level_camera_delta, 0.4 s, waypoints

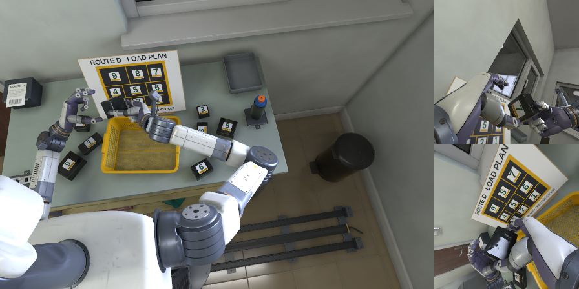R -339 805 440, -99 8 15, 16 67 72, 70, tips 15 4 125, 23 89 126, 6 89 125, -10 43 56, -22 42 51. L -422 799 446, 98 -3 17, 15 65 -74, 81, tips 15 1 124, 24 -95 125, 6 -95 125, -10 -40 66, -22 -39 59. Base. Camera 1052, 1 93 36, 100 -1 0

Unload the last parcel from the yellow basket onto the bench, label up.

R503491509496507509485t501527498i499485500m499485498r500500500l501499501 L523497503499499497499t500500500i500500500m500500500l500500500 B500500500
